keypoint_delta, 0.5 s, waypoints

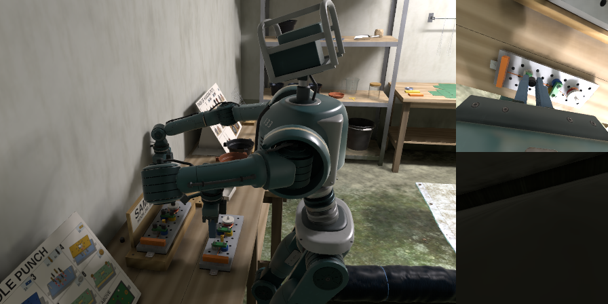R -298 742 1440, 1 100 1, 19 -1 98, 32. L -65 703 968, -1 100 0, 7 0 100, 15. Base. Camera 781, -1 40 92, 100 2 0

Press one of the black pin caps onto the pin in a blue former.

R500500500 L534506487499499484504499514
